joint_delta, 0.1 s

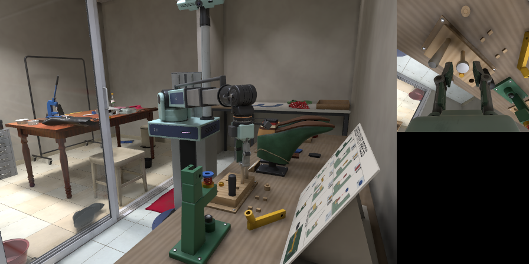R joints -51 95 139 139 0 -95 97, 510 574 122, 0 0 -100, 71 70 0, 40. Torso joints 597. Base. Camera 1337 843 420, -86 -46 -22, -46 89 -3

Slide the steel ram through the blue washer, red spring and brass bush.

R500500500500500500505460 B500500500
